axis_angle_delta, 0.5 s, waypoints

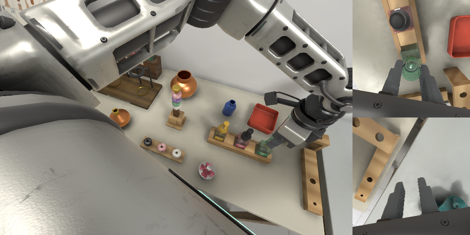R 530 -300 144, 0 0 -100, 86 -51 0, 23. L 409 -85 109, 0 0 -100, 98 -21 0, 28. Base. Head 37 57. Camera 96 42 502, 43 33 -84, 60 -80 0

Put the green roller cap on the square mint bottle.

right position: 0.0 0.0 0.0
left position: 0.1 0.1 -0.4; rotation: 0.00 0.00 -1.00 47.7; gripper: 2.3
base: 0.0 0.0 0.0
